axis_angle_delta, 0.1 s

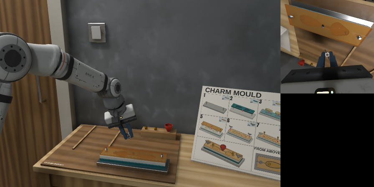R 642 71 89, 37 -3 -93, -68 67 -30, 14. Base. Camera 50 -509 498, 72 63 -28, 66 -75 0

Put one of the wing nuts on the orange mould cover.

position: -1.3 0.2 0.4; rotation: -0.46 0.02 0.89 20.9; gripper: 0.8
